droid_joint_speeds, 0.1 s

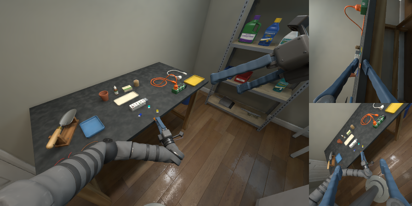R joints 83 67 -35 130 -108 106 24, 420 -213 1255, 47 49 -73, 27 -87 -41, 124. L joints 49 3 -99 80 18 -138 69, 590 12 862, 92 38 0, -1 0 -100, 13. Camera 104 5 1435, 76 5 -65, 6 -100 0

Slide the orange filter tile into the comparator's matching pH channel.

[0.00, 0.00, 0.00, 0.00, 0.00, 0.00, 0.00, 0.00, -0.02, -0.02, 0.03, -0.03, 0.00, -0.03, 0.00, 0.90]
